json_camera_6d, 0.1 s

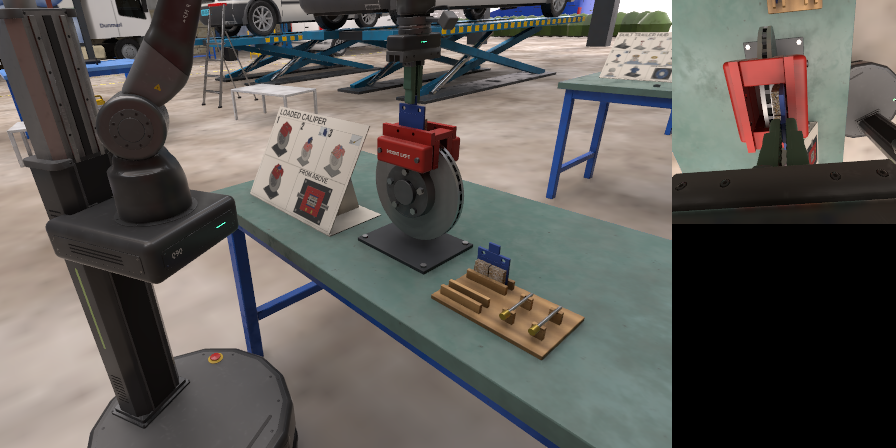R 160 -265 883, 4 90 44, -78 31 -55, 5. Camera 515, -4 -90 -44
{"arm": {"position": [0.160, -0.265, 0.883], "rotation": [0.623, 0.320, -0.713, -0.781, 0.306, -0.545], "gripper": 0.005}}

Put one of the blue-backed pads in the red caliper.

{"arm": {"position": [0.160, -0.241, 0.894], "rotation": [0.623, 0.320, -0.713, -0.781, 0.306, -0.545], "gripper": 0.000}}
